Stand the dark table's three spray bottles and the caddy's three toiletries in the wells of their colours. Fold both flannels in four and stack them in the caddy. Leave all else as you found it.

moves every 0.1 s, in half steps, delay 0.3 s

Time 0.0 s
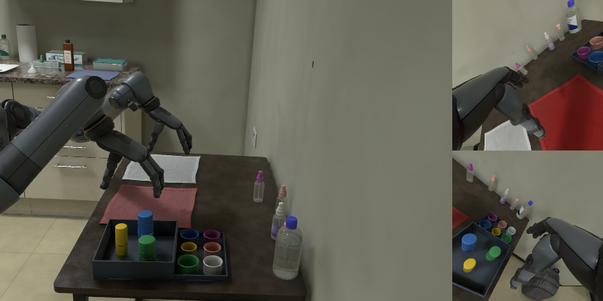C520 R455603464500600499600500504096t517487622i529606624m506607625r482607621e397592389 L462617569500600500400500496096t517513622i529394623m506393625r482393621e378621613

hold
R500496500 L500496500
R500486500e500486500 L500486500e500486500
R500472500e500472500 L500472500e500472500
R500462500e500462500 L498460501e500462500
R497452500e501458502 L498452501e503456500
R498452501e501458502 L500452500e504456499
R500458500e500460500 L500460500e502462499
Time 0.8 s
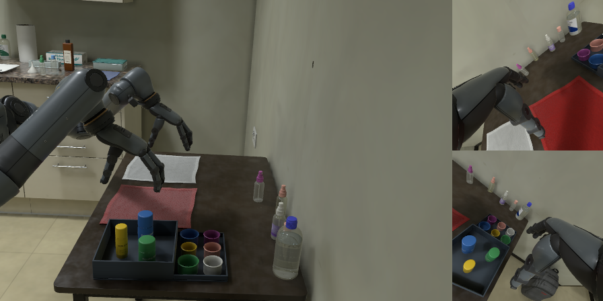C520 R455599464500600499600500504096t517487622i529606624m506607625r482607621e398589389 L462614569500600500400500496096t517513622i529394623m506393625r482393621e378618613

R500462500e500462500 L500464500e500462500
R500464500e500464500 L500464500e500464500
R500464500e500464500 L499462498e500464500
R500464500e499464498 L499464498e500464500
R500464500e500464500 L500464500e500464500
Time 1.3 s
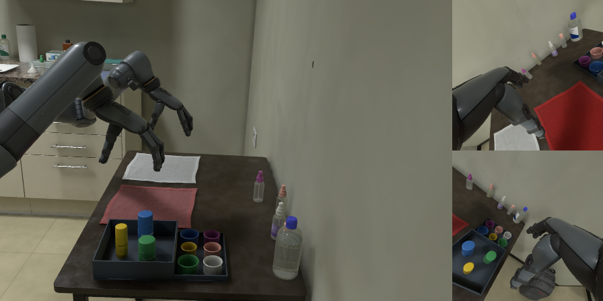C520 R455586464500600500600500504096t517487622i529606624m506607625r482607621e398577390 L462601569500600500400500496096t517513622i529394623m506393625r482393621e378606613

R500466500e500466500 L500466500e498464501
R500466500e499464498 L500466500e498464501
R498464501e500464500 L500464500e500466500
R497464500e500466500 L500464500e500466500
R499466498e500466500 L500466500e497466500
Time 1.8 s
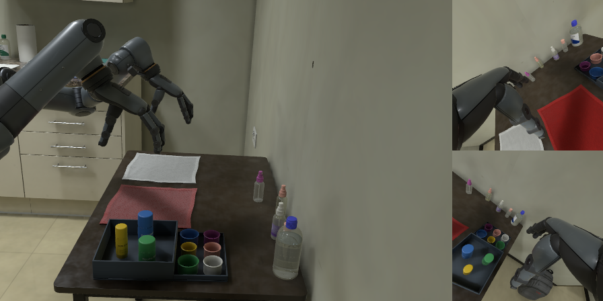C520 R455577464500600499600500503096t517487622i529606624m506607625r482607621e398567390 L462592569500600500400500496096t517513622i529394623m506393625r482393621e378596613

R500468500e499464498 L500470500e496464501
R500476500e498468497 L500476500e494470502
L498488501
hold
hold
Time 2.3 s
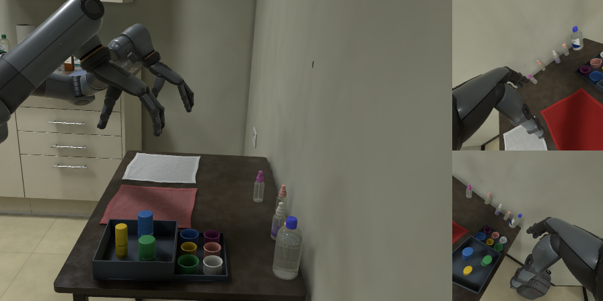C520 R455567464500600500600500504096t517487622i529606624m506607625r482607621e398557390 L462582569500600500400500496096t517513622i529394623m506393625r482393621e378586613

hold
hold
hold
R500498500
Lr501516502
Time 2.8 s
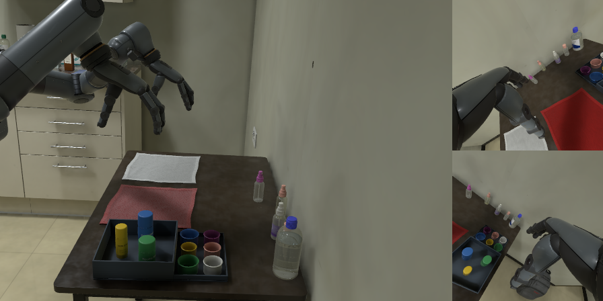C520 R455566464500600499600500504096t517487622i529606624m506607625r482607621e397556389 L462581569500600500400500496096t517513622i529394623m506393625r482393621e378584613

Lr504543493
Lr505563466
Lr503550448
hold
hold
Lr500501493
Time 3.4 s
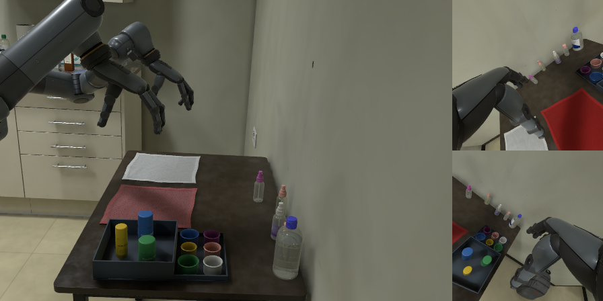C520 R455566464500600499600500504096t517487622i529606624m506607625r482607621e397555389 L462581569500600500400500496096t517513622i529394623m506393625r486436614e378584613

Lr500500495
hold
Rr501485501
Rr504457493
Rr505437466
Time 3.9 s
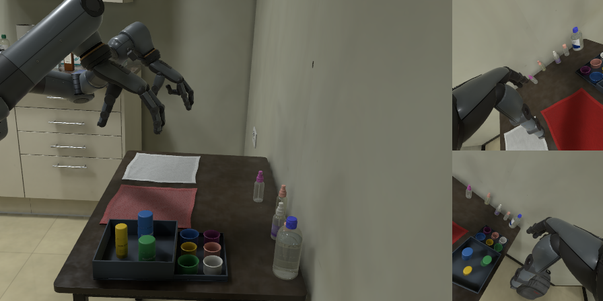C520 R455566464500600499600500504096t517487622i529606624m506607625r482607621e397555389 L462581569500600500400500496096t517513622i529394623m506393625r487460569e378584613

Rr503449449
Rr501475456
hold
Rr500500492
Rr500501496
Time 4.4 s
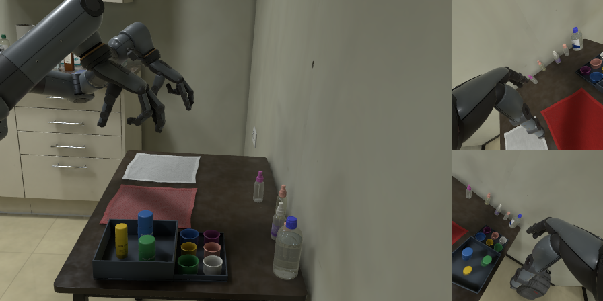C520 R455566464500600499600500504096t517487622i529606624m506607625r487552604e397555389 L462581569500600500400500496096t517513622i529394623m506393625r487460567e378584613

B507500492
Rr500500498 B521500475
R506502498 L508502497 B535499456
B544498444
R511508492 L511506492 B545497444
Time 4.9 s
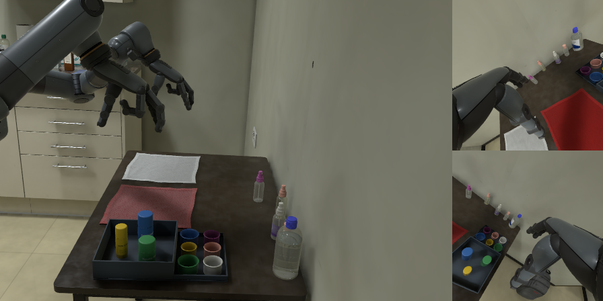C520 R455566463500600499600500503096t517487622i529606624m506607625r487541568e398555389 L462580568500600500400500496096t517513622i529394623m506393625r487460567e379584613

L501500494 B539498453
B526499471
L487492506 B510500491
R490492510 L488496511
L490496510
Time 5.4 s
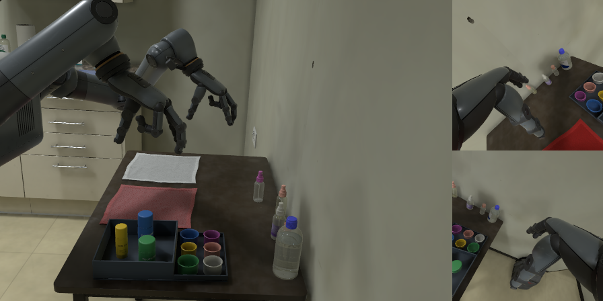C520 R470567437499600500599501484096t517487622i529606623m506607625r487540567e398556376 L497582539499600500401499515096t517513622i529394623m506393625r487460567e422584599

hold
hold
hold
hold
hold
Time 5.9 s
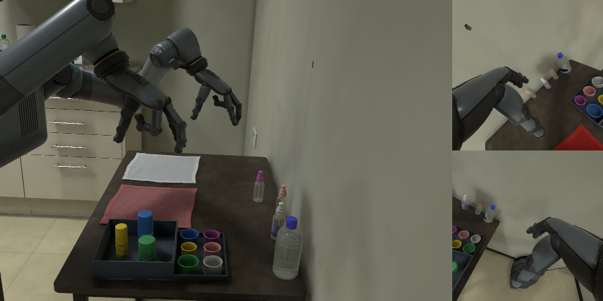C520 R470566437500600499599500483096t517487622i529606623m506607625r487540567e399555375 L498581538500600500401500516096t517513622i529394623m506393625r487460567e425584598

hold
hold
L510508500500504497500t500497501i500503501m500503500
L519518506502510496500t500492502i499508501m500509500
L534534513504518492500t500488502i499511501m500512500
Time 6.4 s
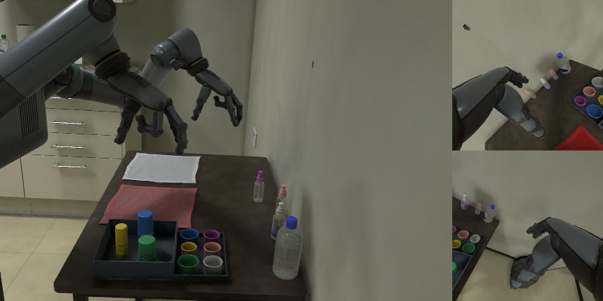C520 R470566436500600500598500483096t517487622i529606623m506607625r487540567e398555375 L498581538500600500401500516096t517513622i529394623m506393625r487460567e426584598

L548548515504526488500t500490501i499512500m500512500
L554554518504528485500t500488500i499511500m500512500
L557556518506530484500t500490500i499512500m500512500
L558556515506530484500t500490500i499512500m500512500
L558556515506530484500t500489500i500505500m500506500
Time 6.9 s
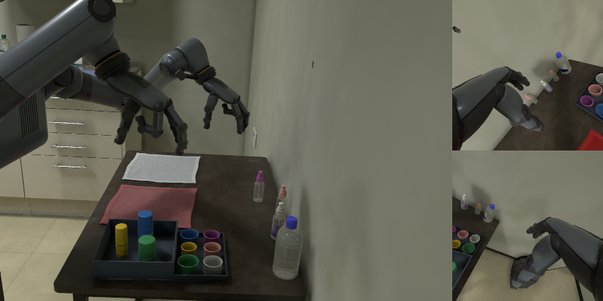C520 R470566436500600500598500483096t517487622i529606623m506607625r487540567e398555375 L505586539505600502404504527084t517504624i528404625m506403625r487460567e423587599

L557558518506532484500i500502500m500503500r500500499
L558558520504532485500t500501500i500502500m500502500r500499500
L558556520504530485500t500499500i500503500m500504500
L559556517506530484500t500493499i500504500m500504499
L559558517506530484500t501480497i499509499m500509498r500500497
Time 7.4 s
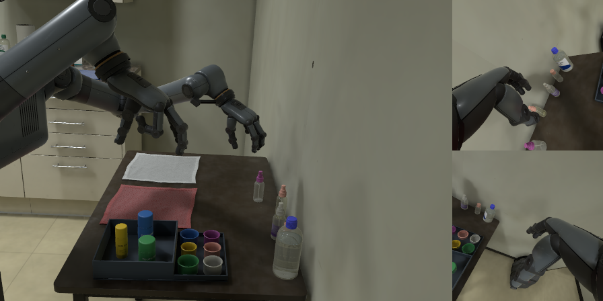C520 R470566436500600500598500483096t517487622i529606623m506607625r487540567e398555375 L523603544521598504419516556052t517487624i527418625m506418625r487460566e421592598

L557556518506530484500t500499500i500501500m500501500r500501500
L554554518506530484500m500498501
L553548516505528487500m500496501
L541536513505520489500i500498500r500500501
L525522507503512493500
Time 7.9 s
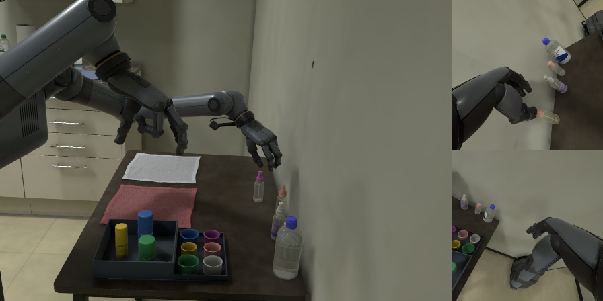C520 R470566436500600500598500483096t517487622i529606623m506607625r487540567e398555375 L540619550535594500441522578033t518475623i526426624m506426623r487459565e426593593

L508510504502506496500
L501500502
hold
hold
L510508503
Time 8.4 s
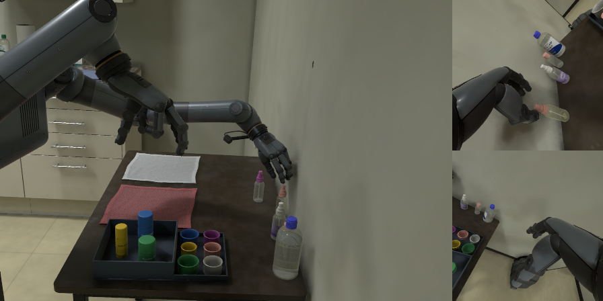C520 R471566436500600500598500483096t517487622i529606623m506607625r487540567e398555375 L549628552543590496457524587047t517485624i526422625m506422624r487460567e433593585

L518520504
L520542503
L517560503
L511568502
L507570503
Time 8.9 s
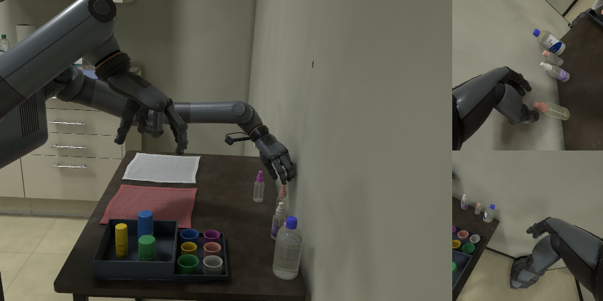C520 R470566436500600500598500483096t517487622i529606623m506607625r487540567e398555375 L551630553543590496457524587047t517485624i526422625m506422624r487460567e435592583

L507562503m500497501
L506542501
L504520502m500496501
hold
hold
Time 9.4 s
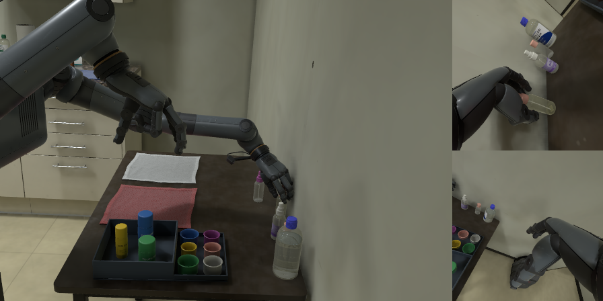C520 R470566436500600500598500483096t517487622i529606623m506607625r487540567e398555375 L553645553543590496458524587046t517485624i526422625m506423624r487460567e438595575

L506500501m500496501
Lt500496500i500503500m500501501
L506502501t500494500i500505500m500504501
Lm500505500
Lt500495500i500505500m500505500
Lt500495500i500505500m500506500
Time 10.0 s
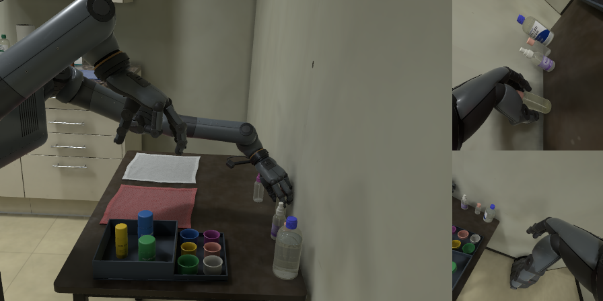C520 R470566436500600500598500483096t517487622i529606623m506607625r487540567e398555375 L553649553543590496458525587044t517484624i526423625m506423625r487460567e438595574

L502500503t500495500i500505500m500505500
R501500502 L501500504t500495500i500505500m500506500
Lt500500499i500505500m500500499
Lt500496499i500502500m500503499
Lt500490498i500503499m500504498r500499498
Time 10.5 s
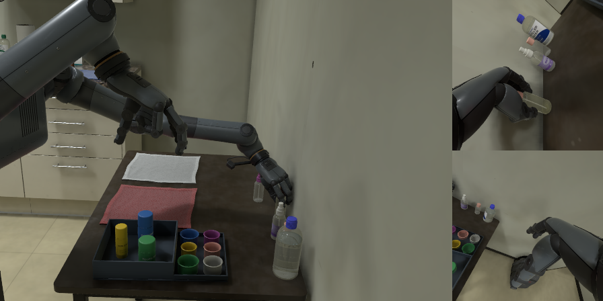C520 R470566436500600500598500483096t517487622i529606623m506607625r487540567e398555375 L553649553543590496458524587030t517477624i526430625m506431625r487460567e438595574

L501496502t501484497i500505498m500507498r500500497
L498482501
L493470500t501488497r500500497
L491462494t501491498i500505499m500505499r500500497
L489458491
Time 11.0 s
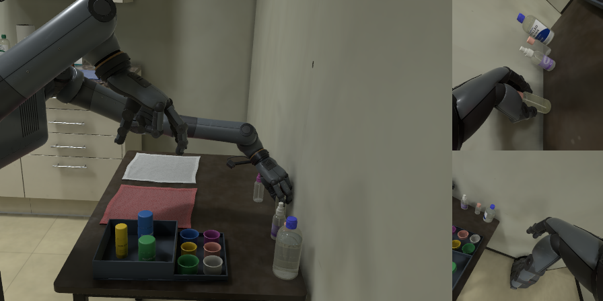C520 R470566436500600500598500483096t517487622i529606623m506607625r487540567e398555375 L553649553543590496457524587027t517476624i525431624m506432624r487460564e438595574

L476466473r500500497
L458478451
L443486433
L437490425497498500500t500490498r500499497e454524532
L433494420t500488497m500506498
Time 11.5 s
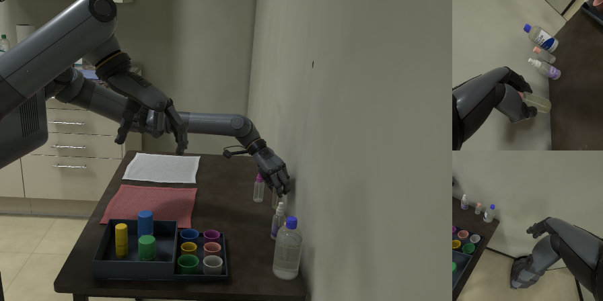C520 R470566436499600500598500483096t517487622i529606623m506607625r487540567e399555375 L550640551543590497457524587027t517476624i525431624m506432625r487460561e433596581

L433496420500498500500t501487497i500506499
L433498420t501486497m500507498r500499499
L434496421
L434498421498500501500r500498499
L434498421i500507499
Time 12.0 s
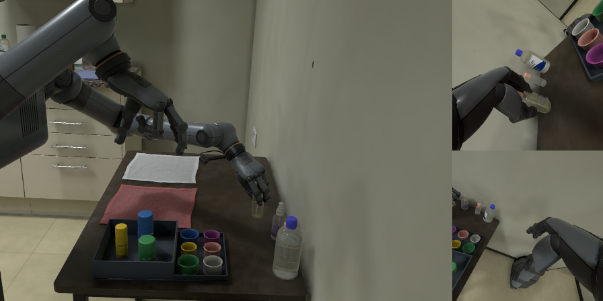C520 R470566436499600500598500483096t517487622i529606623m506607625r487540567e399555375 L531637528543590498455524586027t517475624i525431624m506432625r487459557e422604588

L434498421500498500500t501491498i500505499m500505498
L434500421
L437498425t501490498
L440498430
L455498446500498500500t500488498
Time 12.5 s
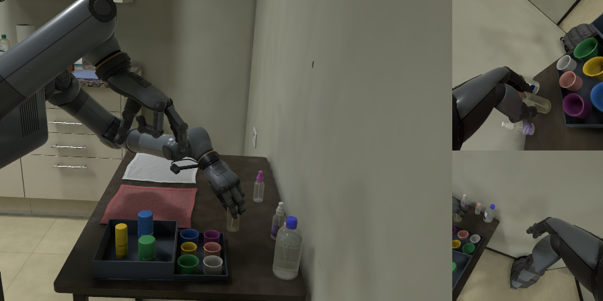C520 R470566436499600500598500483096t517487622i529606623m506607625r487540567e399555375 L512637507543590498454524586027t517476624i525432625m506432625r486457556e414613584

L472498468t500490498i500504499m500504499
R500500500 L488500484
Lt501490498
L500500500
hold
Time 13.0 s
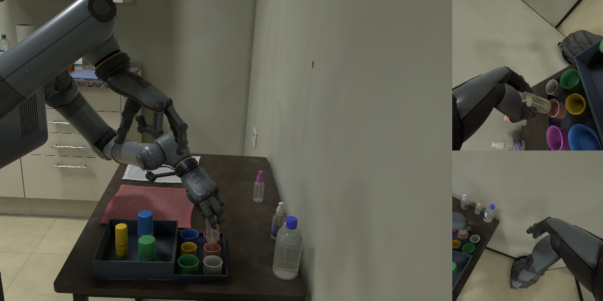C520 R470566436500600500598500483096t517487622i529606623m506607625r487540567e399555375 L500636492543590498453524585027t517476624i525432625m506432624r486457556e410620577

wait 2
L506514501
L510530500
L507538500
L503540500
L498536501
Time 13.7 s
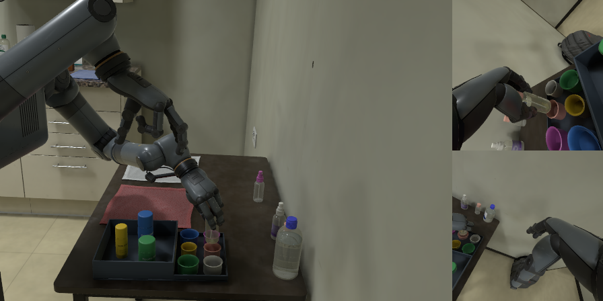C520 R470566436500600500598500483096t517487622i529606623m506607625r487540567e398555375 L501638492543590498453524585027t517476624i525432625m506432625r486457556e410620576

L498536501
L503526500t502489498i500506499
Lt502488497i499507498m500503499
hold
hold
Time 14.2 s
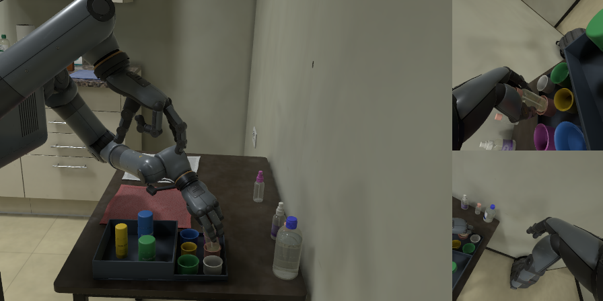C520 R470566436500600500598500483096t517487622i529606623m506607625r487540567e398555375 L501647492543590498453524585025t516475623i526431625m506435624r486457556e408622575

L503502498497500510500
L506500501497500520500i499508499
L510500503495500528500t503489498
L512502504494500533500
L515504504494500536500
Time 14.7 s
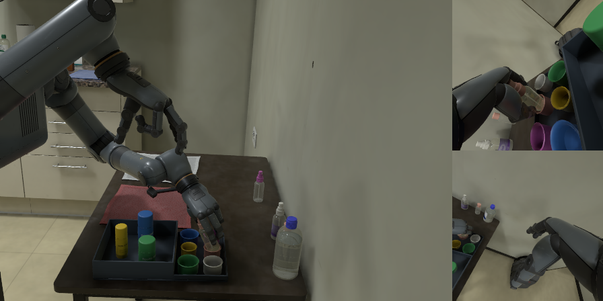C520 R470566436500600500598500483096t517487622i529606623m506607625r487540567e398555375 L501648493541591498453523585023t516474623i526431624m506438623r486457556e408622575

L517504503494500536500
L517504503493500532500
L514506502494500526500
L508506501497500517500
L504500499t500494499i500506498m500502500
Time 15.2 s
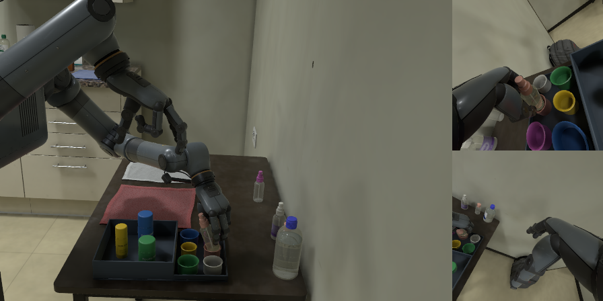C520 R470566436500600499598500483096t517487622i529606623m506607625r487540567e398555375 L503648493512599493447513584022t517473623i525432625m506438623r486457556e419616574

Lt499501501i500501500m500500501
Li500499501r500501501
R500502503t500503501i500498501m500497500 L498500501i500499501m500500501r500501502
R501514509502502496500t500508502i499492501m500492500 Lt500499500i500501500m500501500
R502528516506506491500t500512502i499489501m500488500 Lm500502500
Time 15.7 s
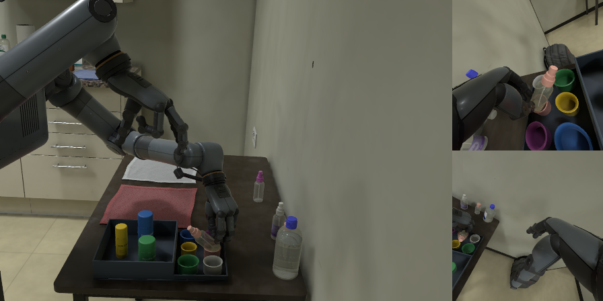C520 R471566436499600500598500483096t517487622i529606623m506607625r487540567e398555375 L505649493499599490446508584009t518465622i525439623m506439623r486457556e423613572

R500550527510510486500t500510501i499489500m500488500 Lt500498500i500502500
R499572537513516481500t500511500i499489500m500488500
R501584546515518477500t500510500i499488500m500488500 L500500500m500501500
R502588550517518476500t500510500i499488500m500488500 Lt500498500i500502500m500502500
R502588550516518474500t500511500i499490500m500489500e505556507 Li500503500
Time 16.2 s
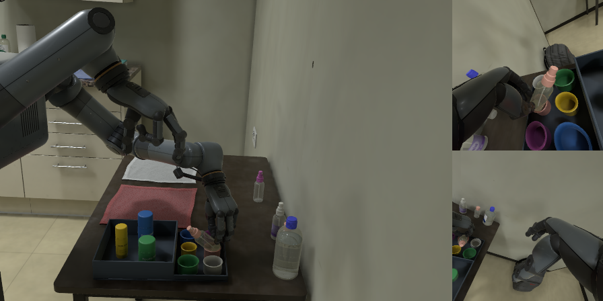C520 R471572440506600503597495478081t517498624i528595625m506596625r487540567e397558374 L505649493499599490446508584009t518465622i525438624m506440624r487458558e423613573

R500588549516518474500t500509500i500495500m500495500e509566516
R500588549517518476500t500502500i500497500m500496500 Lt500498499i500503499m500501500
R502586548515518477500t500502500 Lt500497499i500503499m500502500
R502570540512514479500i500498500 Li500503499
R503552535510510483500t500507499i500496500m500496499r500500498e521522522
